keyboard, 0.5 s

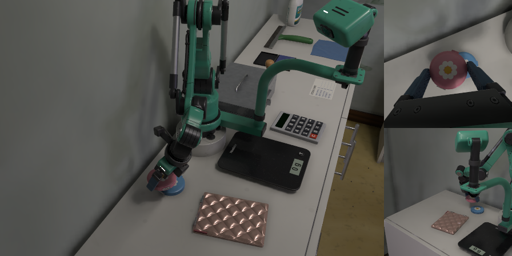R -73 612 611, -37 89 27, 60 0 80, 69. Camera 682, 0 61 79, 100 1 0

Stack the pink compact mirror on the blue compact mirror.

> d17 f32 w29 e4 x7
